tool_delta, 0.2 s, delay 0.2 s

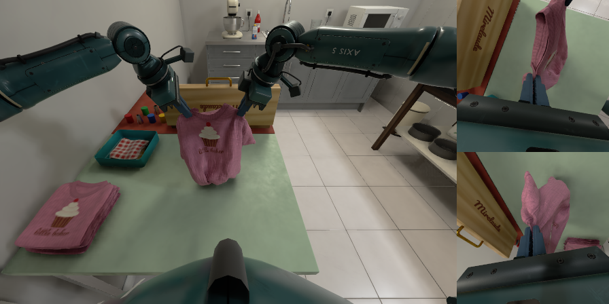R 38 264 459, -35 89 29, -4 30 -95, 4. L -119 264 451, 33 89 31, 20 25 -95, 4. Base. Head 0 43. Camera 1348, 0 68 73, 100 0 0

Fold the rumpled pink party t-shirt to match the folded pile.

R483485452508500497501 L521486453507501507499 B500500500
